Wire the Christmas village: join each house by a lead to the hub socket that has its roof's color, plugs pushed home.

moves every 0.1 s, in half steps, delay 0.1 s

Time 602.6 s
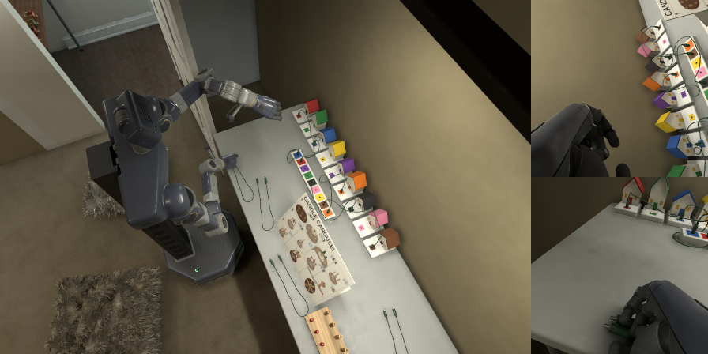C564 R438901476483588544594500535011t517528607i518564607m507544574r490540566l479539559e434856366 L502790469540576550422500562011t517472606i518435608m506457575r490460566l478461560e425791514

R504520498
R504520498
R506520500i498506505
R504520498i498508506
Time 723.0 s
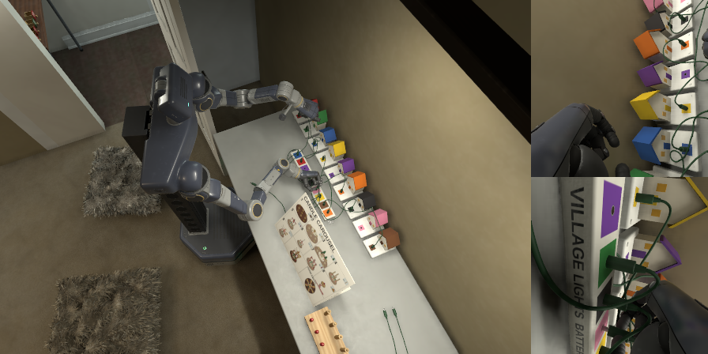C564 R556892425548555431582500557001t517535606i518556608m507544564r490543558l479541552e473843378 L544837496515594531410500544011t517471606i517434608m507456574r490460566l478461559e460835524

R496504500510498505500m500501499
R494504500521498508500i501492496
R494504498527500510500m500500499
R494504498527500510500
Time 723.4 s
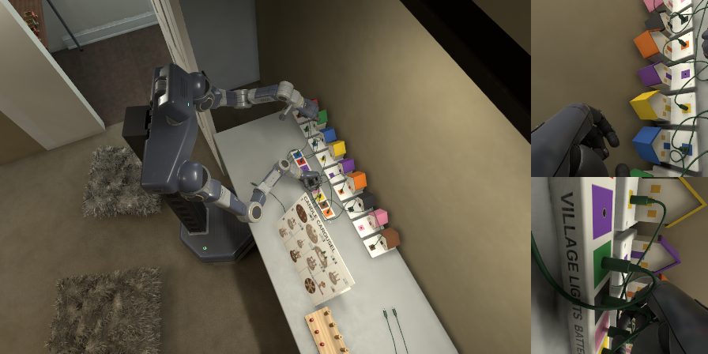C564 R555892425546564438581498558001t517535606i518556609m506545563r490543556l478542551e471844374 L544837496515594531410500544011t517471606i517434608m507456574r490460566l478461559e460835524

R494504500521498508500
R494506500515498507500
R496504500
hold
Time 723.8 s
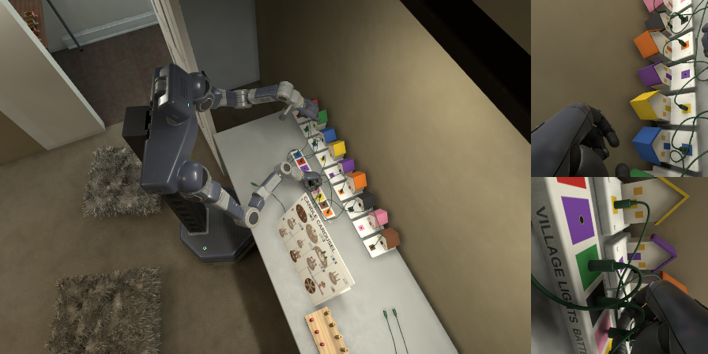C564 R555893425543574448581494558001t516535606i518557609m506545563r490543556l478542551e469845371 L544837496515594531410500544011t517471606i517434608m507456574r490460566l478461559e460835524

hold
hold
hold
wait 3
R496504500502502500500
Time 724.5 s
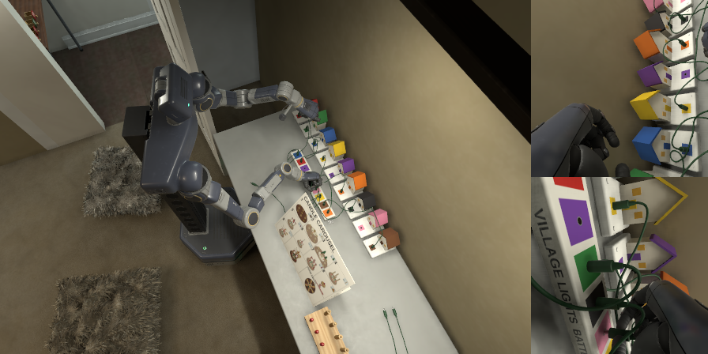C564 R555893425543574448581494558001t516535606i518557609m506545563r490543556l478542551e469845371 L544837496515594531410500544011t517471606i517434608m507456574r490460566l478461559e460835524

R496506500t503515492i504485490m500500501r500500501
Rt504523485i505477483m500500502l500499501
Rt505528479i507474477m500500501
R496510500i507473477r499500499
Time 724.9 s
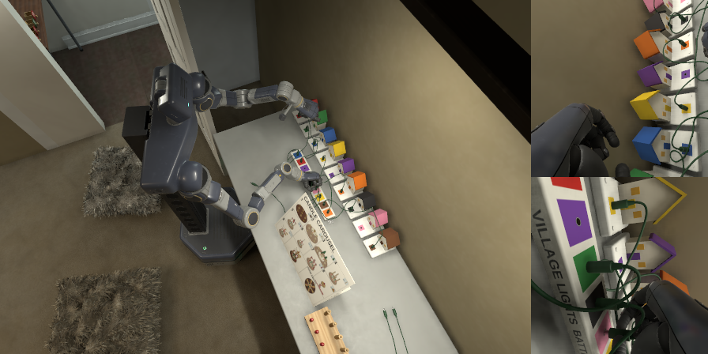C564 R555893426542574448582493557000t516535606i518557609m506545564r490543557l478541552e469845372 L544837496515594531410500544011t517471606i517434608m507456574r490460566l478461559e460835524

R494516500502500498500m500500499l500501499
R494518498504500498500t506528479i507472476
R494520498504500498500
R494524500504500498500
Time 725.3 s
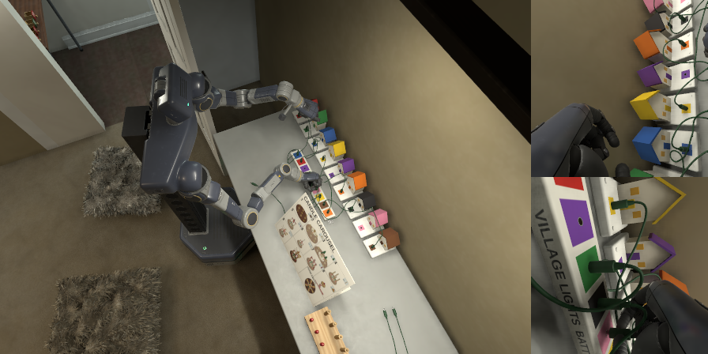C564 R555894425544574450582490557000t515536606i518558609m507545563r489543556l478542551e468846371 L544837496515594531410500544011t517471606i517434608m507456574r490460566l478461559e460835524

R494524500502500498500
R494518500502500498500
R494522500
hold
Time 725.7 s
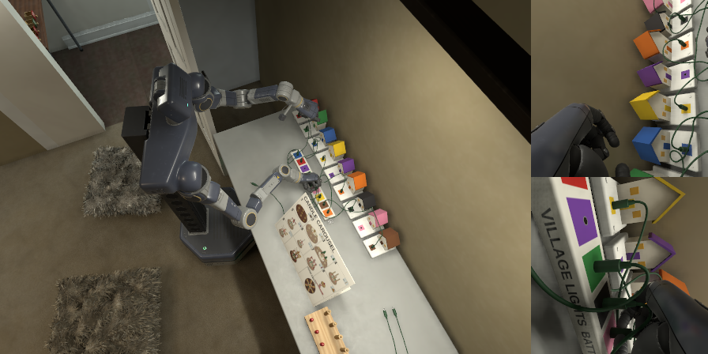C564 R555895425546574451582487556000t515537606i518558610m507545563r489543556l478542551e467847371 L544837496515594531410500544011t517471606i517434608m507456574r490460566l478461559e460835524

hold
R494514500t507527480
R494508500t505520487i505478483m500499502r500500502l500499501
R494506500t504504496i502494493m500500506r500499504l501498505
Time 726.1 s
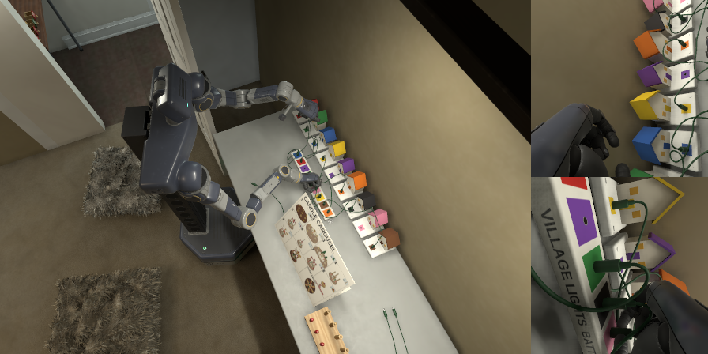C564 R555895425545574451582488556000t515537606i518558610m507545563r489543556l478542551e467847371 L545837496515594531410500544011t517471606i517434608m507456574r490460566l478461559e460835524

R494504500t503493502i500507498m500499510r501497507
R492502503t503491501i499509498m500499509r501498508
R490496505t501489501i498509499m499500508r500499507
R485480513t500495500i499505500r500500505l500500502
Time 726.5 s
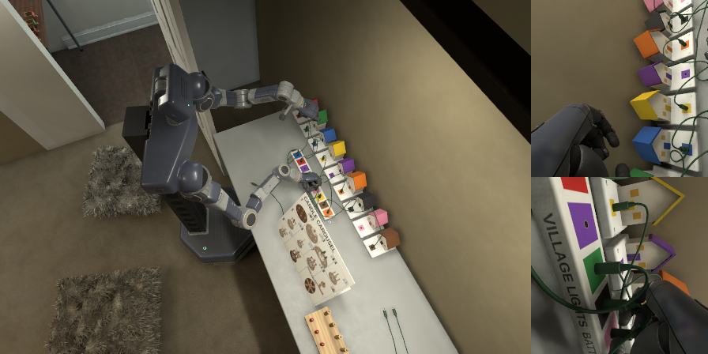C564 R553894426545574451582488557011t518529607i518566607m506543574r490540565l478540556e467847371 L544837496515594531410500544011t517471606i517434608m507456574r490460566l478461559e460835524

R476466524i500501501m500500501r500500504
R465454535t500501500i500499501r500500501
R459446539500500498500m500500499r500500499l500500502e511494511
R461450539m500500499l501499502e515492513
